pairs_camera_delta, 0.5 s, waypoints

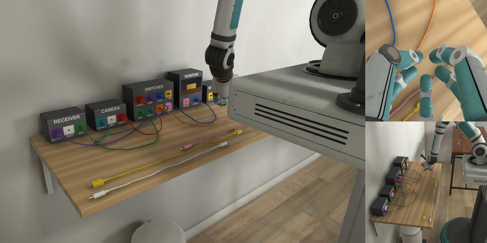R 174 -83 1034, 26 44 86, 72 50 -48, 26, tips 0 -21 147, 20 -7 147, 12 17 146, -13 17 146, -20 -6 147. Base. Camera 1336, 1 -93 -38

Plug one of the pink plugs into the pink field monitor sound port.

position x=+94 y=+53 z=+28 rotation rx=+2.0 ry=+24.5 rz=+2.6 grip=+1 index index_x=+0 index_y=+0 index_z=+0 middle middle_x=+0 middle_y=+0 middle_z=+0 ring ring_x=+0 ring_y=+0 ring_z=+0 little little_x=+0 little_y=+0 little_z=+0 | base forward=+0 left=+0 turn_left=+0.0
